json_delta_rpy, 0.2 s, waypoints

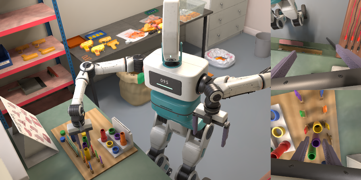R 538 -292 82, 1 0 -100, 82 -58 1, 44. L 289 333 285, 0 0 -100, 0 100 0, 128. Base. Camera 1161 690 1259, -60 -53 -60, -61 79 -9

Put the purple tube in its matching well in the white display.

{"right": {"position": {"x": 0.2, "y": -0.3, "z": -3.7}, "rotation": {"roll": 0.3, "pitch": 0.1, "yaw": 0.0}, "grip": 0.18}, "left": {"position": {"x": 0.2, "y": 0.0, "z": -0.2}}, "base": {"forward": -0.1, "left": 0.0, "turn_left": 0.0}}
